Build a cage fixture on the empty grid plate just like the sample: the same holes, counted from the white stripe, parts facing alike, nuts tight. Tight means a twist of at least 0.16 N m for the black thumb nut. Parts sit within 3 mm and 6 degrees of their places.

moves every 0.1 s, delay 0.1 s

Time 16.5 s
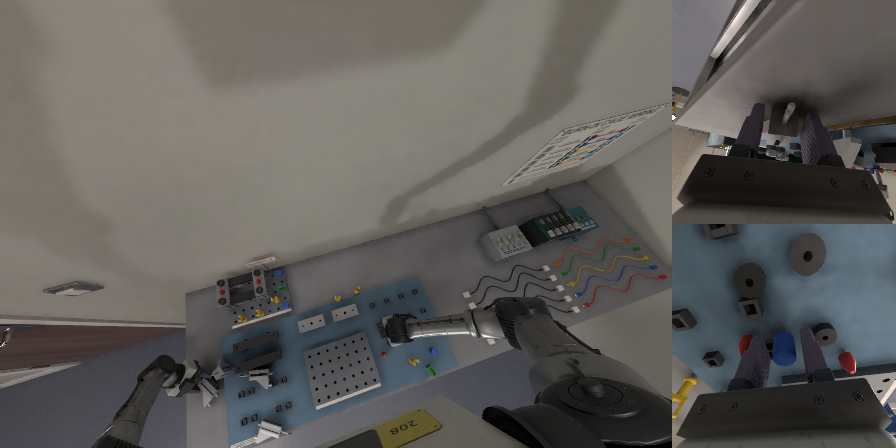C564 R545746252500600500528500404038e606645256 L372751211538588473557500582043e388642193

L501500500500500500460
L501500500500500500460
L500500500500500500462
hold
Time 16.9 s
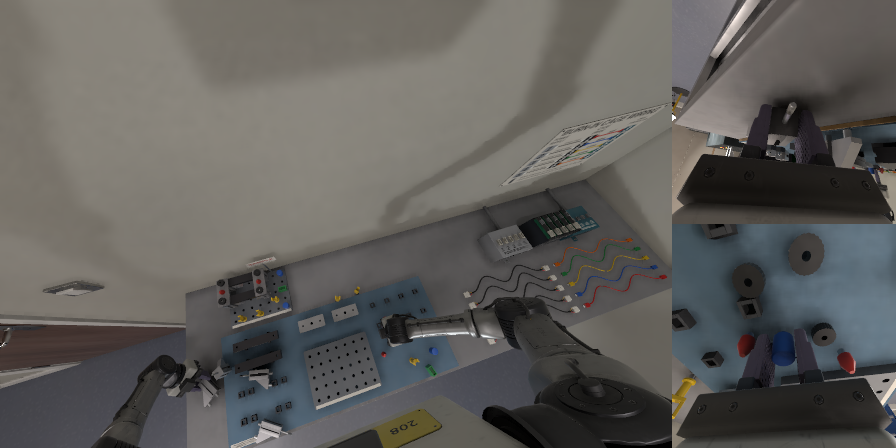C564 R545746252500600500528500404025e605645255 L372751211538588473557501582030e388642192

hold
L500498500
L499484500
L499467500
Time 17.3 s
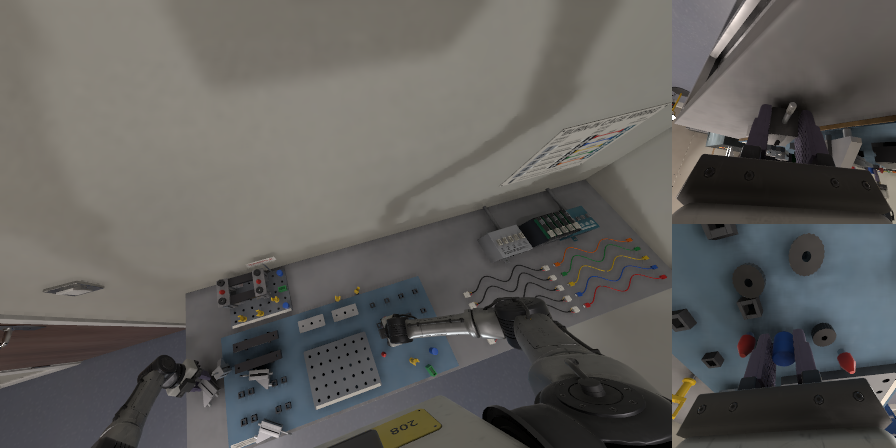C564 R545746252501600500528500404023e605645255 L372750211538588473557500582030e388642192

L497452499
L500444499e464454465
L502440500e466450471
L506443500500500500500e471452477
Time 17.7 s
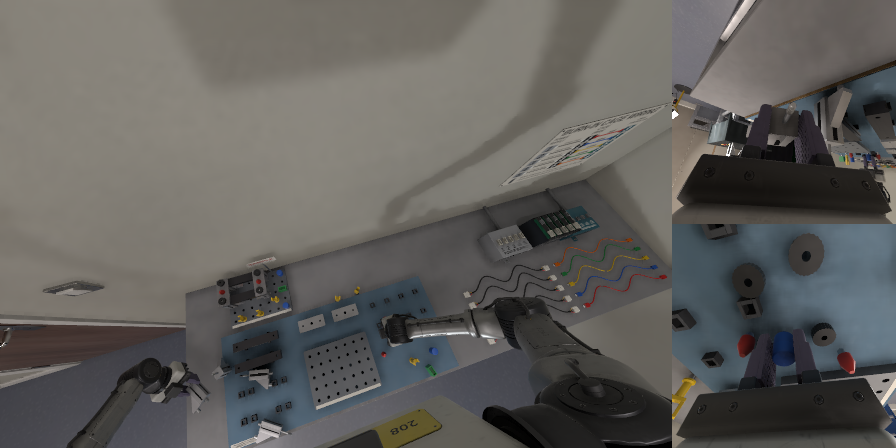C564 R545746252501600500528499404023e605645255 L372733211537589473558501582030e375628177

L518458504503502504500
L533476507507505508500
L546491509510507511500
L551498510511508513500
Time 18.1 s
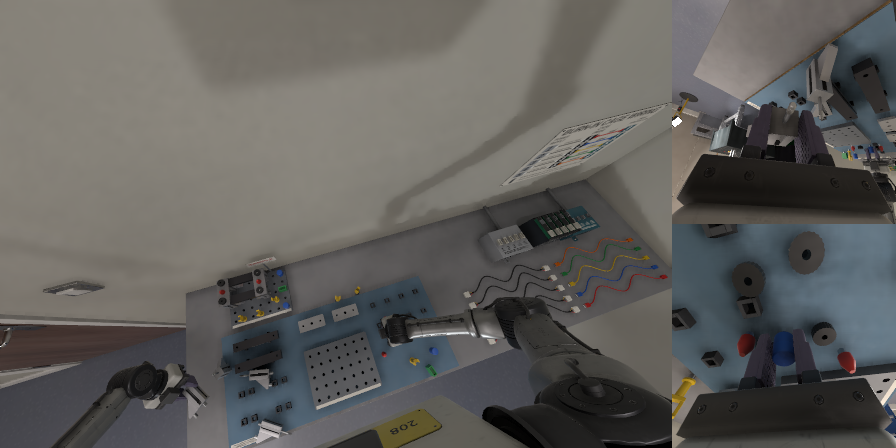C564 R545746252501600500528499404023e605645256 L381715213528593477562501579030e366612169

L553501511512508514500
L553501513512508513500
L553501513513508513500
L552501513513508513500
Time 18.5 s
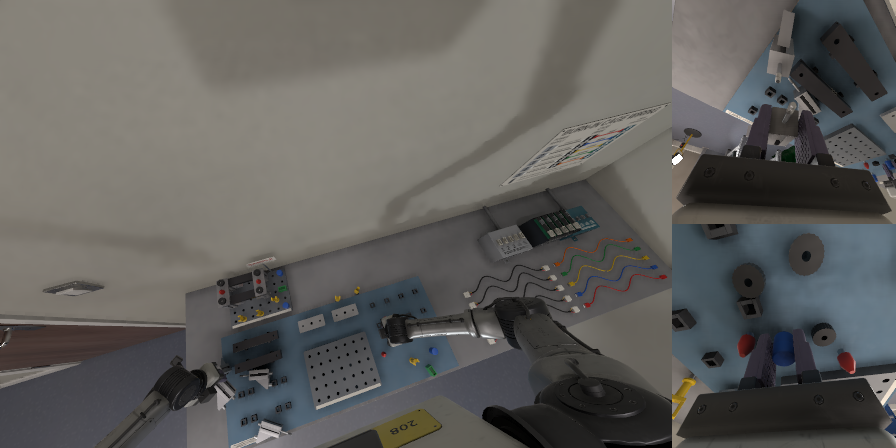C564 R545746252501600500527499404023e605645256 L403716218507599492570501571030e369615167

R500500500 L552501512514508512500e530535490
L552500513514508512500
L553500514515507512500
L553499514515508511500
